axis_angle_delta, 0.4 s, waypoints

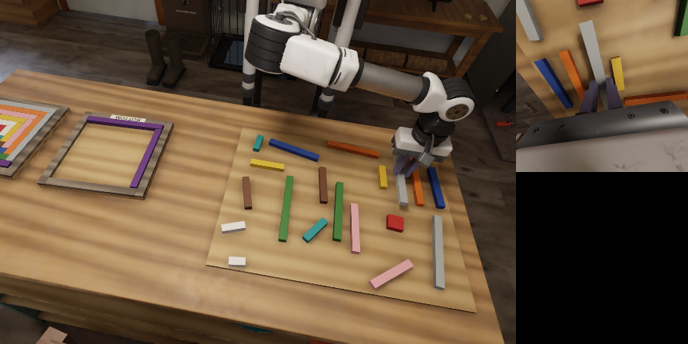R 593 323 59, -1 0 -100, -1 -100 0, 16. Base. Camera 1125 13 641, -61 -6 -79, -17 98 6

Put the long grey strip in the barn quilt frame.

position: 3.0 -14.1 2.3; rotation: -0.01 -0.03 -1.00 16.5; gripper: 0.9
base: 0.0 0.0 0.0
